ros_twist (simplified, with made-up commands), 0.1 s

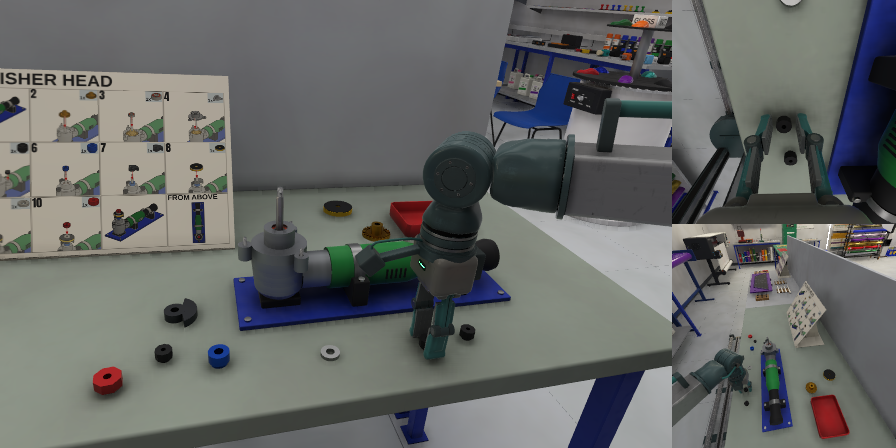R 588 -430 19, 0 0 -100, 2 -100 0, 30. Base. Camera 846 -5 403, -25 -86 -44, -97 25 7

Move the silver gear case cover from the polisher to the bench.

twist: {linear: {x: 0.000, y: 0.000, z: 0.053}, angular: {x: 0.00, y: 0.00, z: 0.00}}
gripper: {position: 0.030}
cmd_vel: {linear: {x: 0.000, y: 0.000}, angular: {z: 0.00}}
